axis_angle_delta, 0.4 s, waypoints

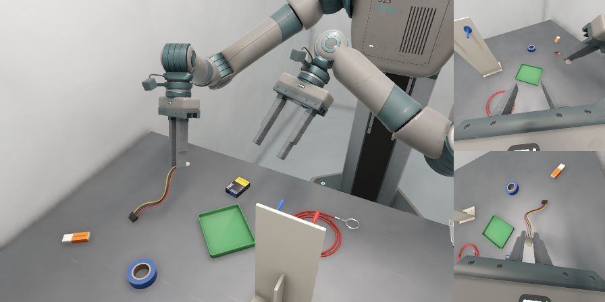R 721 -347 111, 42 21 -88, -22 -92 -32, 21. L 621 -136 181, 70 -19 -69, -22 -97 4, 64. Camera 1181 159 664, -63 -47 -62, -57 82 -5

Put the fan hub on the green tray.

right position: 1.8 3.5 4.0; rotation: 0.82 -0.34 -0.46 17.4; gripper: 0.0
left position: -1.9 -8.4 -12.5; rotation: 0.36 0.41 0.84 7.7
